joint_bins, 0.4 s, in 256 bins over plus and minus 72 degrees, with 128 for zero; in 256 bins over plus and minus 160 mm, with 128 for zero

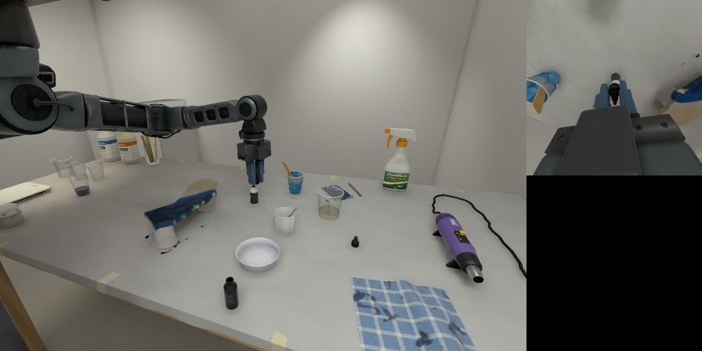R joints -8 76 85 106 102 98 -155, 694 -346 93, 0 -1 -100, -85 53 0, 20. Torso joints 236. Camera 15 -635 397, 87 34 -37, 35 -94 -3

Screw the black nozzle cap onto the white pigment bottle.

125 128 129 129 129 127 130 0 128
